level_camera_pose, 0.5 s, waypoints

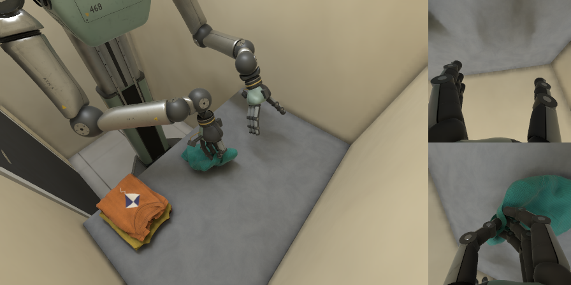R 5 667 406, 25 92 -31, -71 39 59, 0, tips 0 -5 144, 23 15 144, 0 12 151, -23 1 144. L 203 612 528, 42 78 -46, 82 -11 56, 126, tips 0 76 145, 23 -74 147, 0 -74 147, -23 -74 147. Base. Camera 785, -1 82 57, 100 2 0
R501667352525592469429539559000t500500500i500500500m500500500r500500500 L551653382542578454582489556126t500500500i500500500m500500500r500500500 B500500500

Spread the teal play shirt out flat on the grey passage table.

R509676344518596479428527564000t500513494m500481492 L551653382542578454582490557126i500501500r500501500
